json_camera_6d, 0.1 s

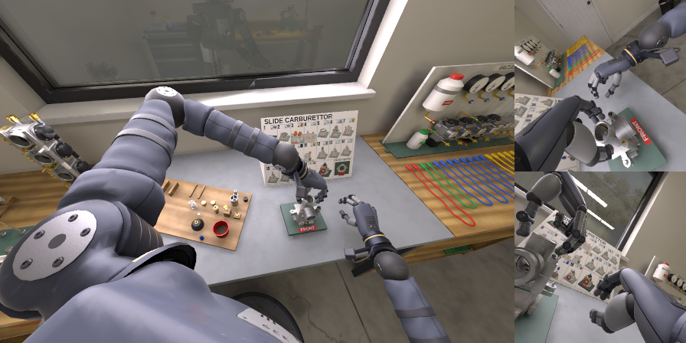R 318 133 635, -13 -5 99, 8 -100 -4, 23, tips 15 28 124, 23 65 125, 6 66 125, -10 41 66, -22 39 59. L 178 96 589, 1 69 72, -99 11 -10, 46, tips 15 -16 124, 24 -77 126, 6 -78 126, -10 -41 65, -22 -39 59. Base. Head 32 48. Camera 634, 0 -67 -74
{"right": {"position": [0.318, 0.133, 0.635], "rotation": [-0.988, -0.074, -0.135, 0.080, -0.996, -0.044], "gripper": 0.023, "thumb": [0.015, 0.028, 0.124], "index": [0.023, 0.065, 0.125], "middle": [0.006, 0.066, 0.125], "ring": [-0.010, 0.041, 0.066], "little": [-0.022, 0.039, 0.059]}, "left": {"position": [0.178, 0.096, 0.589], "rotation": [0.150, 0.711, -0.687, -0.989, 0.114, -0.098], "gripper": 0.046, "thumb": [0.015, -0.016, 0.124], "index": [0.024, -0.077, 0.126], "middle": [0.006, -0.078, 0.126], "ring": [-0.010, -0.041, 0.065], "little": [-0.022, -0.039, 0.059]}, "base": [0.000, 0.000, 0.000], "head": [0.566, 0.838]}

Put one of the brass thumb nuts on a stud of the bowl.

{"right": {"position": [0.318, 0.133, 0.635], "rotation": [-0.988, -0.074, -0.135, 0.080, -0.996, -0.044], "gripper": 0.023, "thumb": [0.015, 0.028, 0.124], "index": [0.023, 0.065, 0.125], "middle": [0.006, 0.065, 0.125], "ring": [-0.010, 0.041, 0.066], "little": [-0.021, 0.039, 0.059]}, "left": {"position": [0.178, 0.089, 0.581], "rotation": [0.150, 0.712, -0.686, -0.989, 0.114, -0.097], "gripper": 0.046, "thumb": [0.015, -0.016, 0.124], "index": [0.024, -0.077, 0.126], "middle": [0.006, -0.077, 0.126], "ring": [-0.010, -0.040, 0.066], "little": [-0.022, -0.039, 0.059]}, "base": [0.000, 0.000, 0.000], "head": [0.565, 0.838]}
